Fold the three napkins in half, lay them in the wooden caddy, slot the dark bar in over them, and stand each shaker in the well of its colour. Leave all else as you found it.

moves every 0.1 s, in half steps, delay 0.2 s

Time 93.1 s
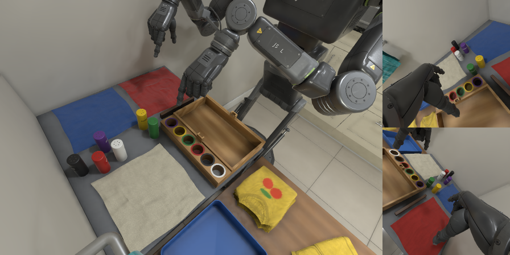C551 R487601422500600500450500413072t515488623i515606624m506544574r490540566l479539560e529605490 L513601360500600500576500565072t515512623i515395624m506456574r490460566l479461560e599577341

hold
hold
hold
hold
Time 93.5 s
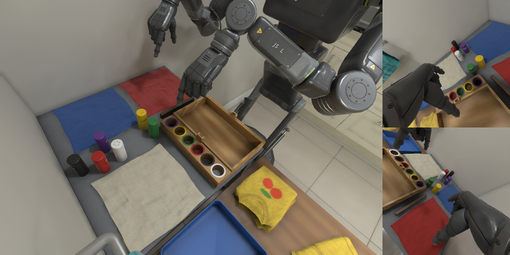C551 R487601422500600500450500413072t515488623i515606624m506544574r490540566l479539560e529605490 L513601360500600500576500565072t515512623i515395624m506456574r490460566l479461560e599576341

hold
hold
hold
hold
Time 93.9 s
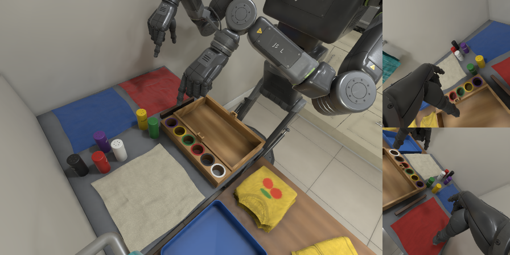C551 R487601422500600500450500413072t515488623i515606624m506544574r490540566l479539560e529605490 L513601360500600500576500565072t515512623i515395624m506456574r490460566l479461560e599576341

hold
hold
R499502502500502500500 L500502507502500501500t500499500i500501500
R497508505500504500500t500506502i500495502r500500499l500500499 L496508514503500502500t500497501i500502501
